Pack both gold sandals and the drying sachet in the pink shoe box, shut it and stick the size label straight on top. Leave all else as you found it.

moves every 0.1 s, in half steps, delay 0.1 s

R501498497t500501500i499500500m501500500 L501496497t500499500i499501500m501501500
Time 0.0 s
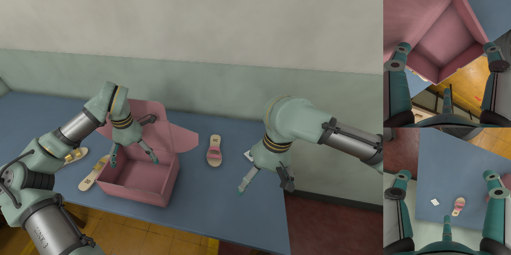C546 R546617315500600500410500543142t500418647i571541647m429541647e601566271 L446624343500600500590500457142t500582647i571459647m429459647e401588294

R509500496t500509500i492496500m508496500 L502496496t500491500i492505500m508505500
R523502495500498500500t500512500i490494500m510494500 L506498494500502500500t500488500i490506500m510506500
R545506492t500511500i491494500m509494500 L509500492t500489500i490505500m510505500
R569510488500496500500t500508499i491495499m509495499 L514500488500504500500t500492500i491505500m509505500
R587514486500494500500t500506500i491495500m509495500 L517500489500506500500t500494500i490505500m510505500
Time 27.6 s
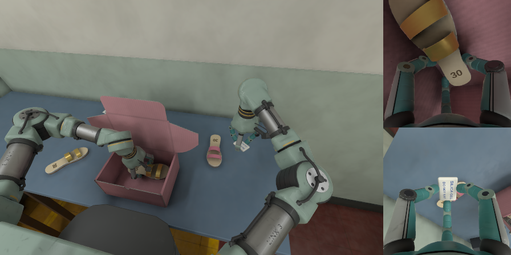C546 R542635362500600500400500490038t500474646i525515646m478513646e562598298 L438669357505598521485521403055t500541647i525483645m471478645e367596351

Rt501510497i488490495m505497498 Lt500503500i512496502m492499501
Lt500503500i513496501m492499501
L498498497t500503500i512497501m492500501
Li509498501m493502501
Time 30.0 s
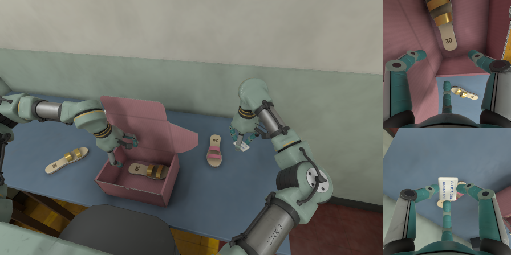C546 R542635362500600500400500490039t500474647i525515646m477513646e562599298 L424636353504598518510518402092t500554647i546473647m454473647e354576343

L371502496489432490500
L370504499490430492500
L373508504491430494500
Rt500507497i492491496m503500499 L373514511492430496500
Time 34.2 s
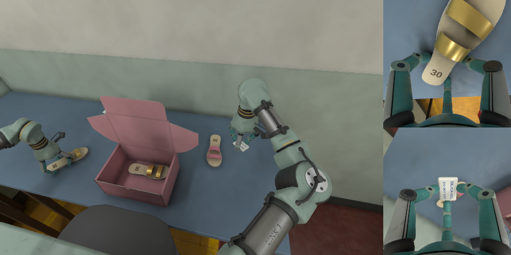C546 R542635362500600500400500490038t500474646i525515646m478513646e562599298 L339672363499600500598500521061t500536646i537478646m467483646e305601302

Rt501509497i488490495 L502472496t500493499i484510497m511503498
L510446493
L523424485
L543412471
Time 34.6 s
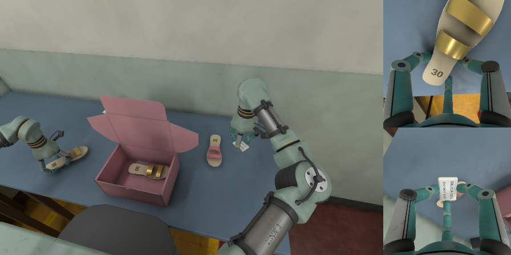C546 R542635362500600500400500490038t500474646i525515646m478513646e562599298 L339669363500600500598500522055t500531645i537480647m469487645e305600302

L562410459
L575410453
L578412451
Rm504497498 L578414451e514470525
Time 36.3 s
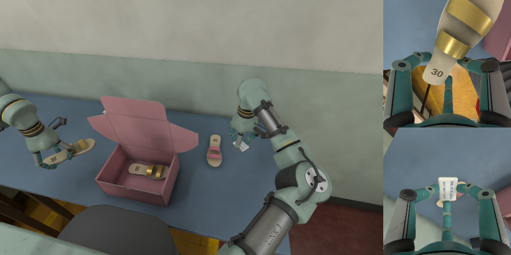C546 R542634362500600500400500490038t500474646i525515646m478512645e562599298 L371635345500600499599500514055t500530645i538480647m469487645e310589310

L624498474489554498500
L632498471489558498500
L631498469489558498500
L631498469488558496500
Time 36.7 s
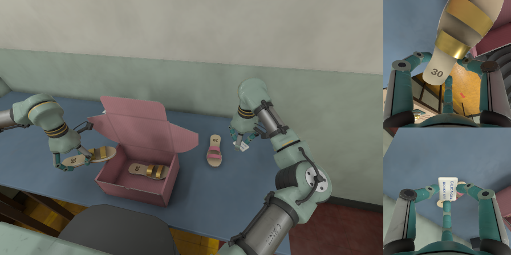C546 R542635362500600500400500490038t500474646i525515646m478512645e562599298 L392635341498600492598500481055t500530645i538480647m469487645e323585326

L631498469487558494500
L630500472486558493500
L627502472487556492500
L621506473487554492500
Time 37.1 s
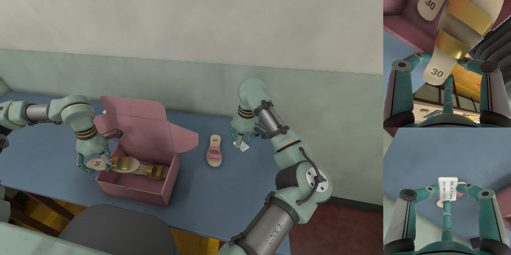C546 R542635362500600500400500490038t500474646i525515646m478512645e562598298 L416635336497599484585495447055t500530645i538480647m469487645e345583341

L593528477491542494500
L559556485495526496500
L526584492498512497500
L506598498
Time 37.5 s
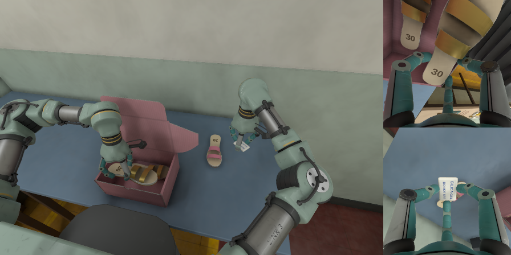C546 R543635362500600500400500490038t500474646i525515646m478512645e562598298 L432642333495598480570489429055t500530645i538480647m469487645e364586349

L497604499
L496598498
Rt501510496i488489494m504499499 L498572497
L499544498
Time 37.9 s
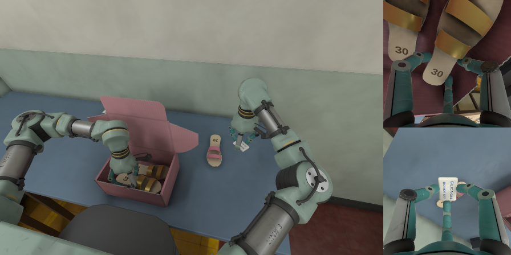C546 R542635362500600500400500490038t500474646i525515646m478512645e562598298 L432661333495598480569488428055t500530645i538480647m469487645e365598350

L499530498
Rt501509497i489490495 L499530498
L499528498
R495496496 L499522498500500500500m509502498
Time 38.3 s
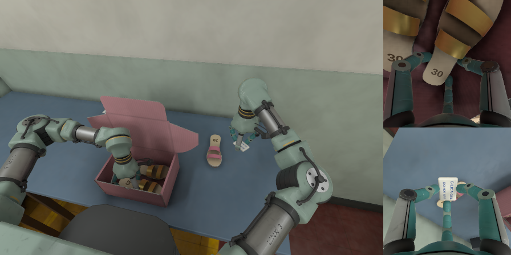C546 R542635362500600500400500490038t500474646i525515646m478513646e562598298 L432668333495598480569488429055t500530645i538480647m469487645e365604350

R484496487500504500500 Lt500500499i487506497m505499499
R475494476500506500500e506484491 L499504498t500507501i495501499m498495501e500504500
R479494478e506482494 Lt500512501i500498500m493492501
R487494487 Lt500513501i501498500m493492501
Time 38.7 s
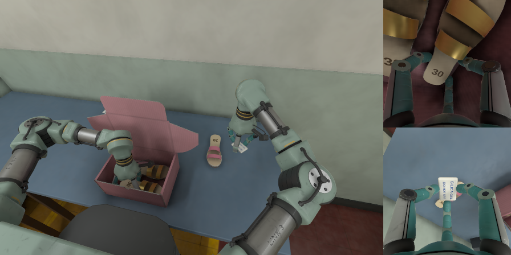C546 R540634359500600500400500492038t500474646i525515646m478513646e563597297 L432670333496598480569489428058t500534646i537480646m467486646e365605350

Lt500511501m494492501
Lm497493500
Lt500501500i500498500m500498500
R493496493500502500500 L498496497t500498500
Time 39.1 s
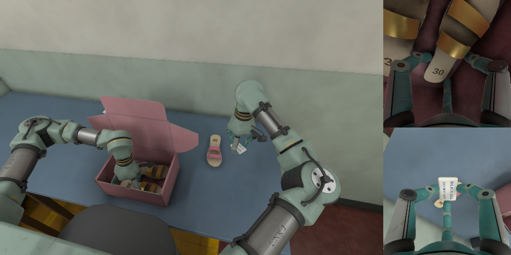C546 R539634359500600500400500493038t500474646i525515646m478513646e564596296 L432670333496598480569489428073t500546647i537479646m461477647e365604350

R464492471500510500500 L497482499i501498501
R434488443500516500500 L498462501i501498501m501501500
R409484423500522500500 L501432504
R402484413500524500500 L502408506i500501500
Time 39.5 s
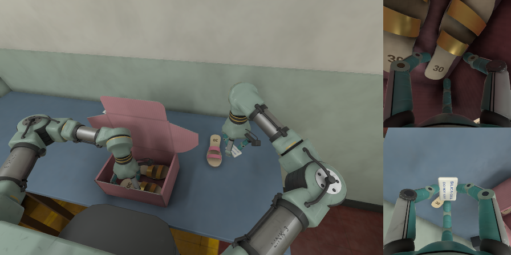C546 R532633353500600500400500499038t500474646i525515646m478513646e565594295 L432666333495598480569489429073t500544647i538477647m462478647e365602350

R400484413500524500500t501510497m504498499 L501394509
R400484417498524501500 L501390509
R396486429498526501500 L497390509497496499500
R392490444498526501500e464468536 L491396508494488499500t500496500i496502500m504502500
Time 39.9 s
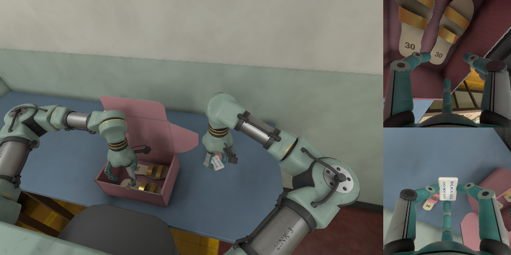C546 R512631337500600500401500516038t500474646i525515646m478513646e565585293 L433645335496598480569488429072t500544647i538478647m462478647e365588350

R384494466498524501500e445474555 L474408505489468495500t500488500i489506500m510506500
R379498486498524501500e430476568 L458422501483450492500t500488500m510506500
R373500504500524500500e413474576 L443430501479434490500t500496499i495503499m505503499
R371502515500526500500e405480577 L437436498475428488500t500497500i497502500m502502500
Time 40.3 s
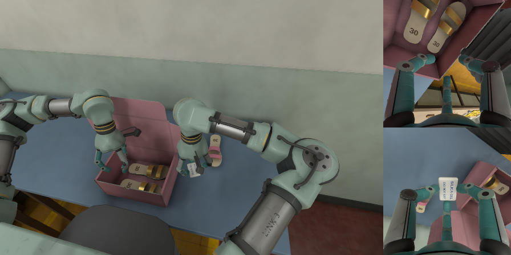C546 R494630333500600500404500529038t500474646i525515646m478513646e557581300 L428632336504596473582481446052t500533647i530483647m470483647e358584347

R373506521500524500500 L434440498475424488500t500497499i496502499m503502499
R375508525501524502500 L436440497475422488500t500492499i491505498m508505498
R376510526501524502500 L438440500473422489500t500499500i497501500m502501500
R377512528501526502500e389500556 L440442503469424489500i502499501m499499501
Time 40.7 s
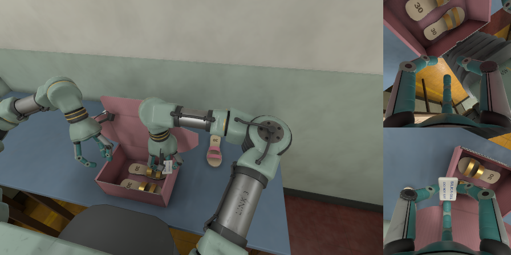C546 R471632337501600499410501544038t500474646i525515646m478513646e539577314 L417621336527590466595469493040t500529646i524486646m475486645e339587339

R378516530501526502500 L444446513465428490500i504498501
R379518531501524502500 L448448522460430490500
R380518533501524502500 L453452533456432491500
R383520534501524502500 L456454543452434493500
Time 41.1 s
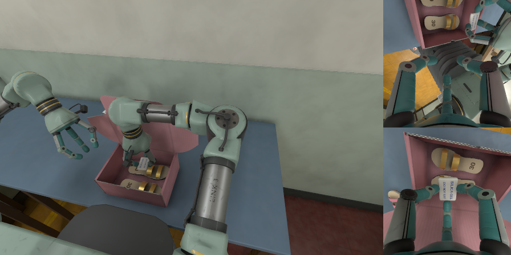C546 R448635343501600499418501557038t500474646i525515646m478513646e518576323 L407611339549580464585468542046t500531646i527484647m473484647e325590328

R402530529503520501500e397528522 L462458551450438492500
R423548522503516501500 L468460557445442493500
R457572511 L477466563441446491500
R483588504 L488468565438448493500
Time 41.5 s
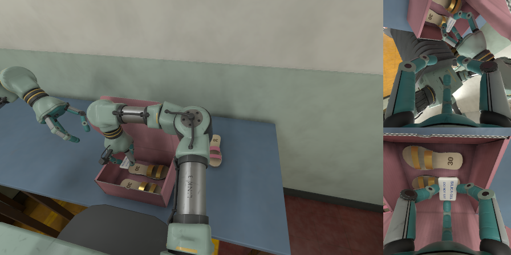C546 R431642348501600499426501567038t500474646i525515646m478513646e499579327 L400603349567565463559484579046t500531646i527484647m473484647e319593322

R499598498 L499472568435452492500
R502594496 L507474569433456493500
R502570496 L514476572430458491500
R502542496 L519478573428460492500
